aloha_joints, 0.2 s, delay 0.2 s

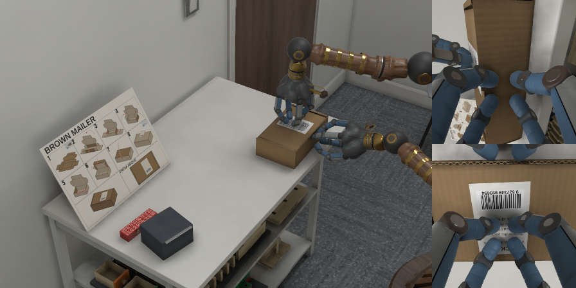R joints -30 54 -17 49 13 -100 -18, 723 237 95, 2 1 -100, 49 87 1, 22, tips 0 -21 178, 21 0 179, -1 21 180, -22 3 179. L joints 7 -23 -19 118 -52 -37 93, 611 206 51, 90 26 -34, -3 -75 -67, 30, tips 0 25 179, 24 0 178, 0 -25 179, -25 0 179. Torso joints 354. Base. Camera -578 1695 1445, 61 -51 -60, -65 -76 -1
[0.116, -0.395, -0.335, 2.055, -0.909, -0.640, 1.623, 0.15, 0.000, 0.025, 0.179, 0.024, 0.000, 0.178, 0.000, -0.025, 0.179, -0.025, 0.000, 0.179, -0.522, 0.934, -0.292, 0.864, 0.232, -1.752, -0.317, 0.12, 0.000, -0.021, 0.178, 0.021, 0.000, 0.179, -0.001, 0.021, 0.180, -0.022, 0.003, 0.179, 0.354, 0.000, 0.000, 0.000]

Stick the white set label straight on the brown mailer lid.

[0.116, -0.394, -0.335, 2.055, -0.906, -0.640, 1.621, 0.16, 0.000, 0.025, 0.179, 0.025, 0.001, 0.179, 0.000, -0.025, 0.179, -0.025, 0.000, 0.179, -0.515, 0.859, -0.295, 0.991, 0.230, -1.823, -0.293, 0.13, 0.000, -0.021, 0.179, 0.021, 0.000, 0.179, 0.001, 0.024, 0.181, -0.023, -0.001, 0.181, 0.353, 0.000, 0.000, 0.000]
